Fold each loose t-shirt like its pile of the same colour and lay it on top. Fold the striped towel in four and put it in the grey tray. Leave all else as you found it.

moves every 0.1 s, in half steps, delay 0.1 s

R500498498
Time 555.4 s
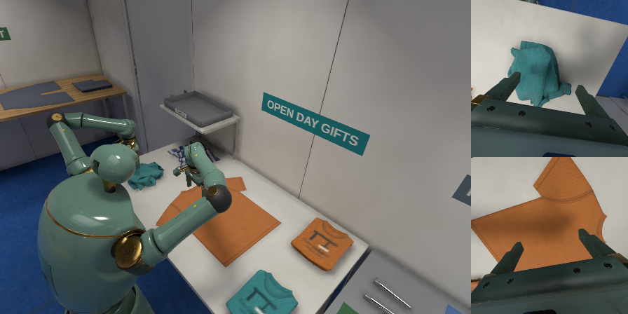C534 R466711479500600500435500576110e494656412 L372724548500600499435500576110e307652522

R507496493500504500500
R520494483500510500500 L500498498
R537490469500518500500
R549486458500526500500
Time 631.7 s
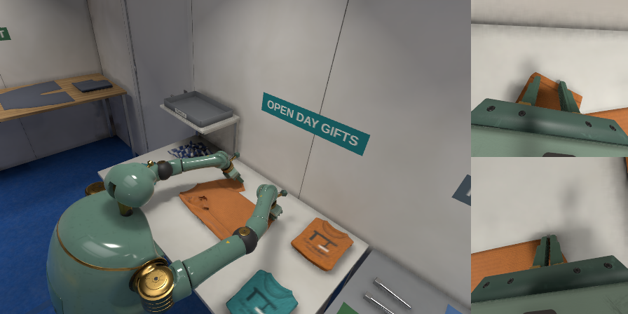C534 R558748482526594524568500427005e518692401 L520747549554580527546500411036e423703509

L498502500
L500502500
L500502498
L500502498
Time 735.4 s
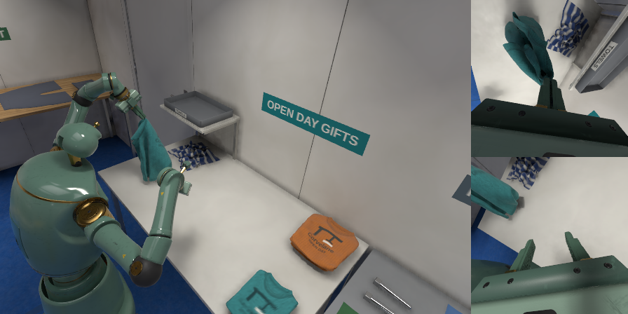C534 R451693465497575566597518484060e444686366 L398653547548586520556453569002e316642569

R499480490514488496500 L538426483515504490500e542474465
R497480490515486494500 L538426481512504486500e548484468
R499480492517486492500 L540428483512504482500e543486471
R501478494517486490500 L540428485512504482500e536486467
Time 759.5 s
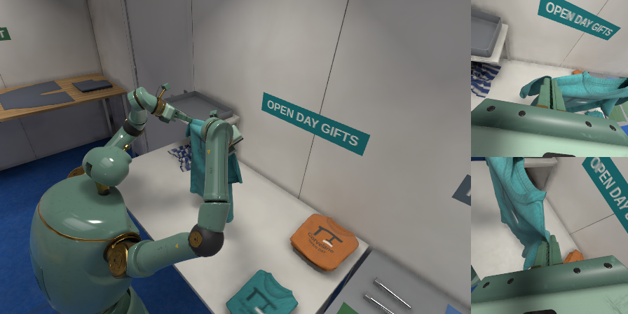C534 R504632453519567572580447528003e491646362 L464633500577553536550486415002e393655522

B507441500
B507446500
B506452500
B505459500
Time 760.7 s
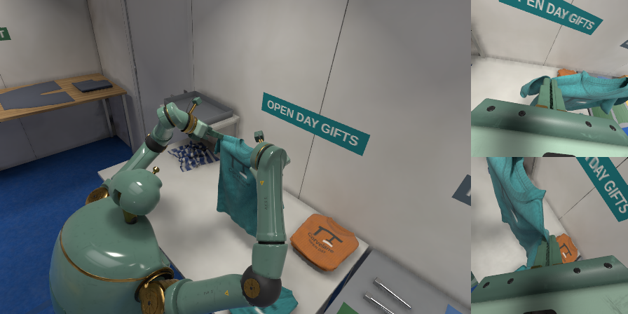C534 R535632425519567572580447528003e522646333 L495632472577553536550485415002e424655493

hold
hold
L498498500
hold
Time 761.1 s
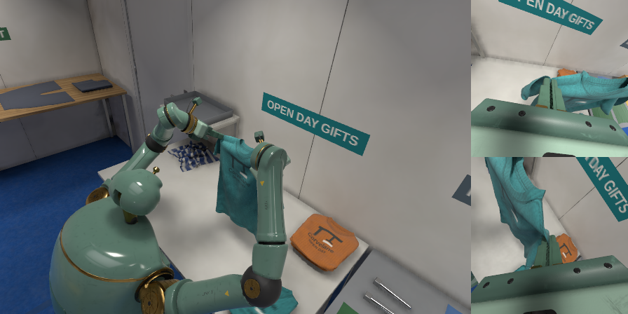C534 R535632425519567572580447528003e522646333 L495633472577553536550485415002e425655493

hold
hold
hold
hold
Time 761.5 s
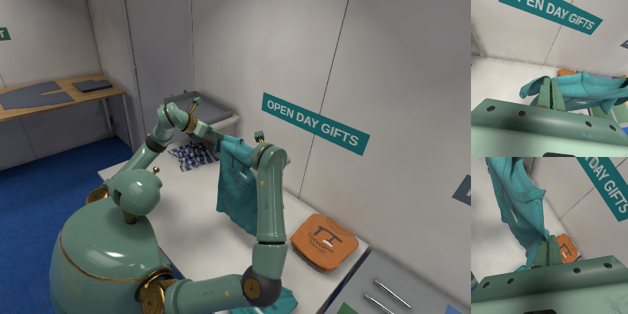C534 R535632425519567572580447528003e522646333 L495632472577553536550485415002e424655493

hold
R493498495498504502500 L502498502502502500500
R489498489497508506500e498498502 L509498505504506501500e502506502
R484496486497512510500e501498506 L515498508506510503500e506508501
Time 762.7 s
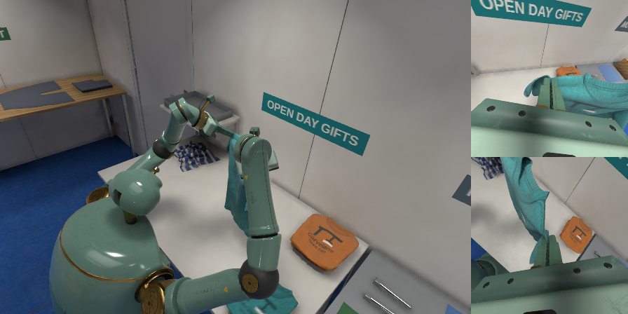C534 R526632418522577559594467508003e521644337 L506632476580553526532498405002e432661491

R474498487494522515500 L524498501508514503500
R474500487494522513500 L524500499508512503500
R472500487494522513500 L526500499506508503500
R472500489495524511500 L526500497506506503500
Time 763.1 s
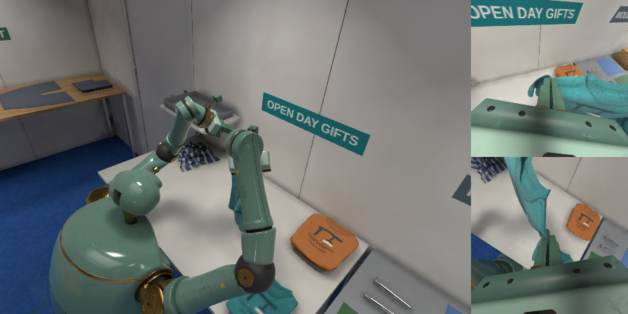C534 R520632415522583552597478494003e518640338 L511632477582554522522506403002e436663488

R473500491495524511500 L526500495506506503500
R471500492493524511500 L527500493506506503500
R469500494493524511500 L529500490507506505500
R469500496495524511500 L527500489507506505500
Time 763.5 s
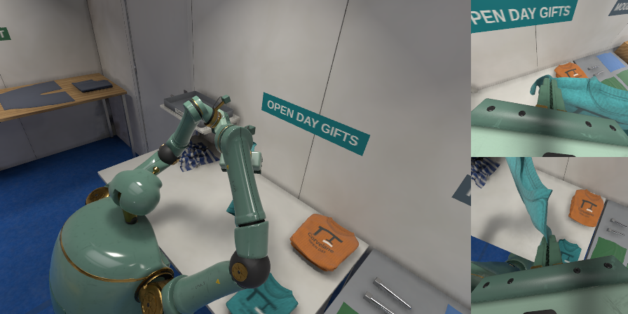C534 R515632413524586544596485477003e515637339 L517632476581555520518511402002e439662484

R469500498495522511500 L526500485506508503500
R470500500494522513500 L528500484506508503500
R470500500494524513500 L528500484504506503500
R470500502495524511500 L526500481504508503500
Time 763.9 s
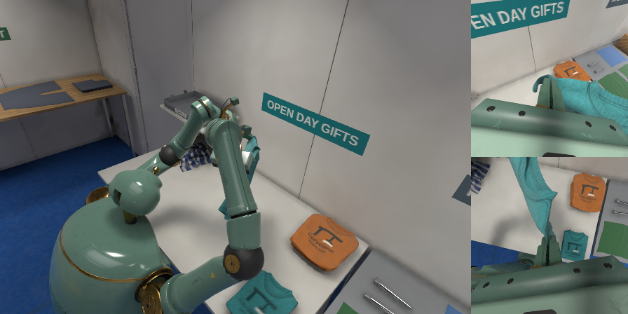C534 R508633413523590537592492461003e511633342 L524633473580557519512516402002e442660478

R468500504497524508500 L523500477506510501500
R466502506497524506500 L523500477506512501500
R467502510497524506500 L525502477504514501500
R467502512497526506500 L527502473504516500500
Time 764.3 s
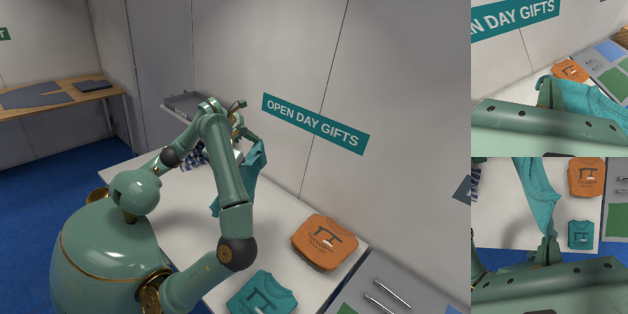C534 R502633413523593530584496445003e507630345 L530633469580559515504520402002e444658473

R465502514497526506500 L527502471506516499500
R464502517497524506500e486492532 L524502469504516500500
R468502516499522506500 L523502471504514500500
R473502513499518504500 L519502477504510500500
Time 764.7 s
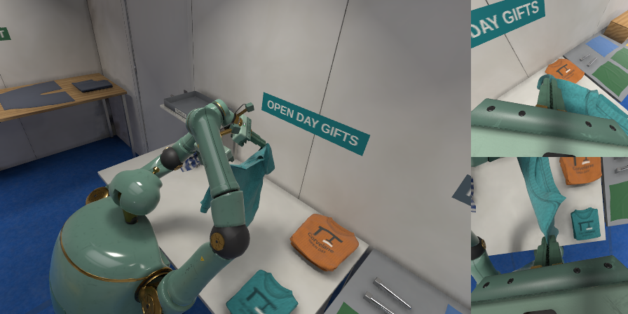C534 R495634417524594523572499430003e503627351 L535634463581559508493523403002e446657468

R481502510499512504500 L514502482502508500500
R489500505500506502500
L500498496
hold
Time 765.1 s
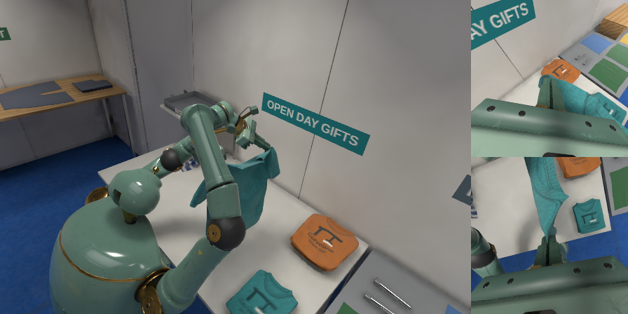C534 R491634419524595520565500424003e501626355 L539634460581559504487524404002e447656465

hold
hold
hold
hold
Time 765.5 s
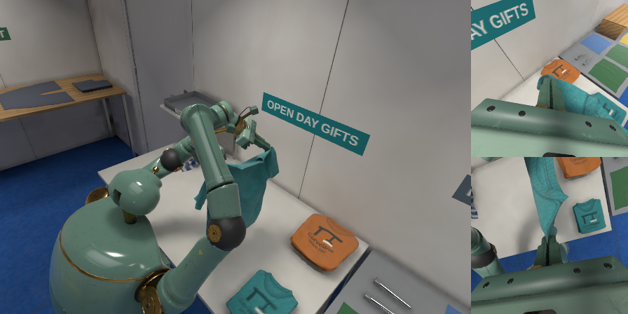C534 R491634419524595520565500424003e501626355 L539634459581559504487524404002e447656465

B500496500
B500485500
B500472499
B500462499
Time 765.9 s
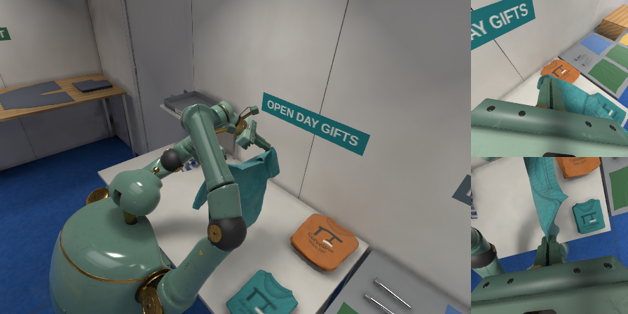C534 R492634418524595520565500424003e503626353 L540634458581558504487524404002e449656463

B500458499
B500462499
B500473500
B500487500
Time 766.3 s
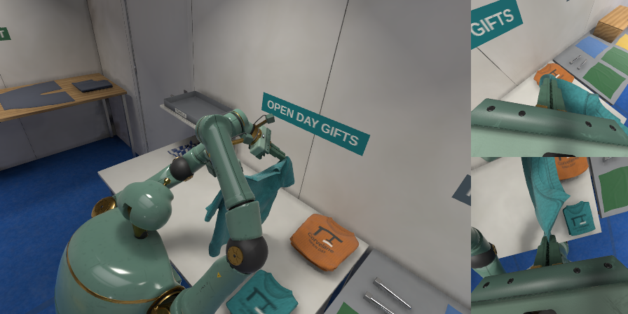C534 R504634404523595520564500424003e514626340 L552634444581559504487524404002e459656450

hold
hold
hold
hold
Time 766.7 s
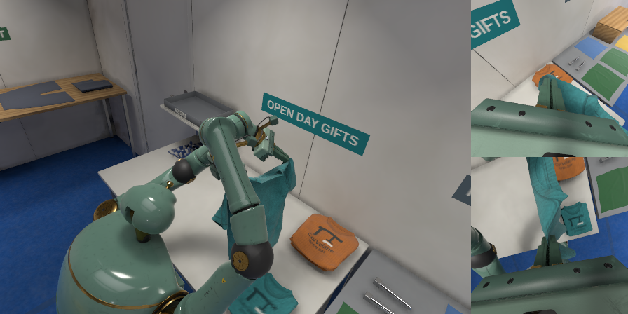C534 R505634402524595520565500424003e516626337 L553634442581558504487524404002e461656448

hold
hold
hold
hold
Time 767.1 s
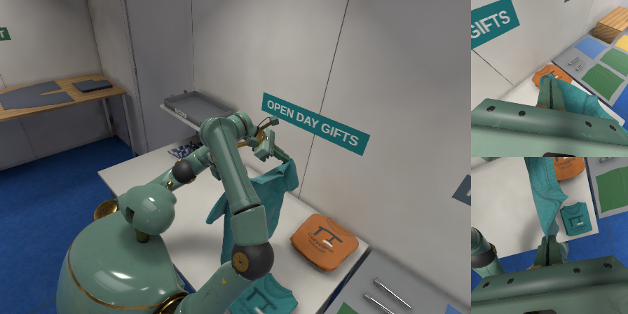C534 R506634402524595520564500424003e516626337 L553634442581559504487524404002e462656448

hold
hold
hold
hold
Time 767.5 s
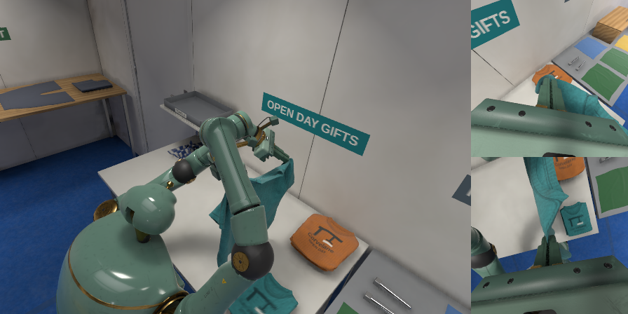C534 R506634402524595520564500424003e516626337 L553634442581559504487524404002e462656448

hold
hold
hold
hold
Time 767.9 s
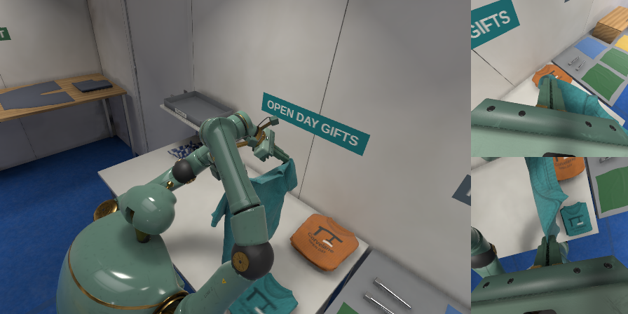C534 R506634402524595520564500424003e516626337 L553634442581559504487524404002e462656448

hold
hold
hold
hold
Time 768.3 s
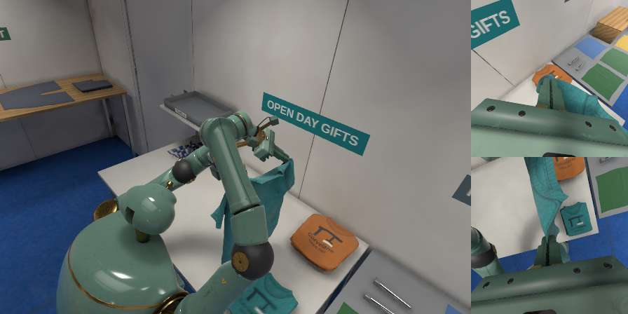C534 R506634402524595520564500424003e516626337 L553634442581559504487524404002e462656448

hold
hold
hold
hold
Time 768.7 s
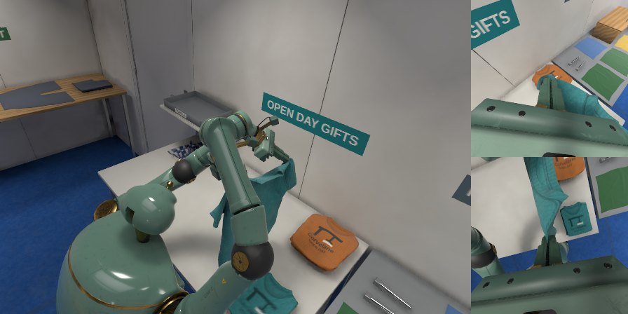C534 R506634402524595520564500424003e516626337 L553634442581559504487524404002e462656448

hold
hold
hold
hold
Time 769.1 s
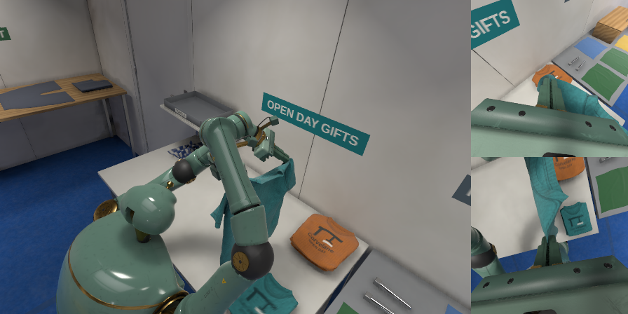C534 R506634402524595520564500424003e516626337 L553634442581559504487524404002e462656448

hold
hold
hold
hold
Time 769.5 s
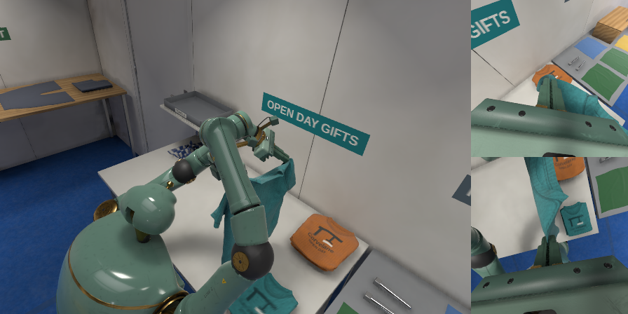C534 R506634402524595520564500424003e516626337 L553634442581559504487524404002e462656448

hold
hold
hold
hold
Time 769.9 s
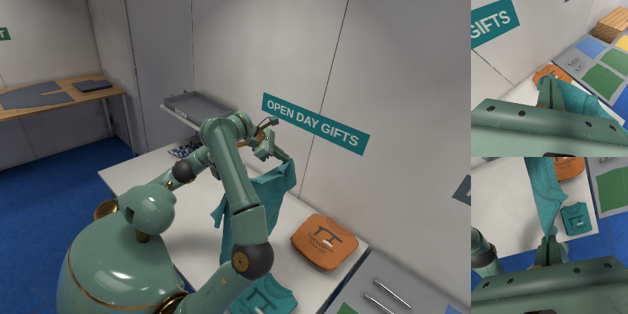C534 R506634402524595520564500424003e516626337 L553634442581559504487524404002e462656448

hold
hold
hold
hold
